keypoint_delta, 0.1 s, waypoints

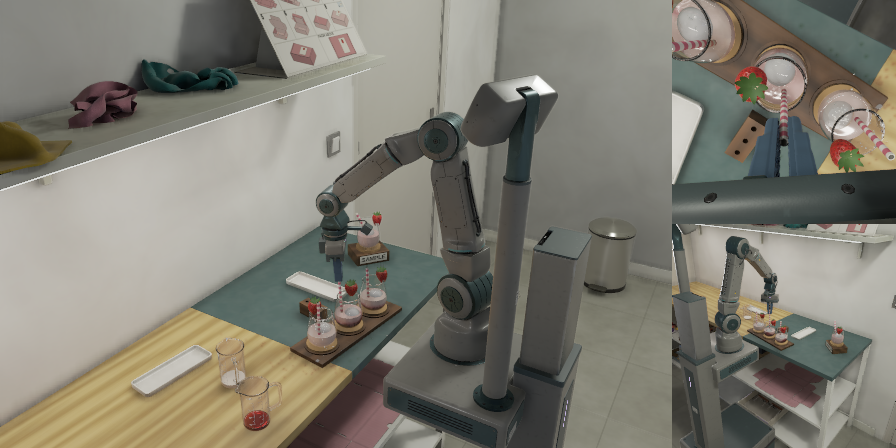R -9 833 1481, 5 100 1, -8 1 -100, 7. Base. Camera 1015, -1 42 91, 100 2 0

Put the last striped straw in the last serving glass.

R500530501501500505500500496 B500500500
